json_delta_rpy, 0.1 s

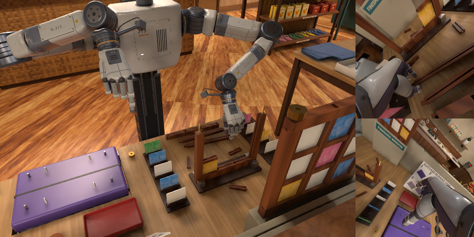R 524 -210 347, 0 0 -100, 100 0 0, 72, tips 15 -12 123, 15 105 124, 6 43 74, -10 40 66, -22 39 60. L 468 197 22, 0 0 -100, -99 12 0, 13, tips 15 -27 125, 15 -67 126, 6 -44 74, -10 -40 66, -21 -39 60. Base. Camera 1133 -299 719, -74 29 -60, 39 92 -3

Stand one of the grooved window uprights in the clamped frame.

{"right": {"grip": 0.74}, "left": {"position": {"x": 0.3, "y": 0.3, "z": -0.9}, "grip": 0.05, "index": {"index_x": 0.5, "index_y": 0.9, "index_z": 0.0}}}
